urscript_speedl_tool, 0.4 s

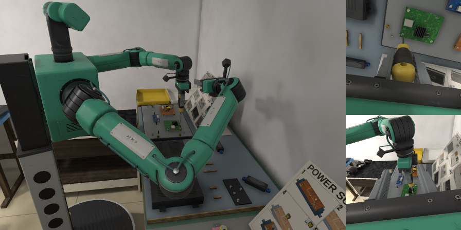R 135 303 941, -41 14 90, 91 0 41, 49. L 56 482 1119, 0 100 1, -23 -1 97, 33. Base. Camera 684, 1 45 89, 100 -3 0

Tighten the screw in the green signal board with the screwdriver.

speedl(in_tool([0.000, -0.001, 0.000, 0.00, 0.00, 0.00]), a=5) # right
rq_move(140) # right
speedl(in_tool([-0.002, -0.004, -0.001, 0.01, 0.01, -2.21]), a=5) # left
rq_move(255) # left
set_base([0.000, 0.000, 0.000])
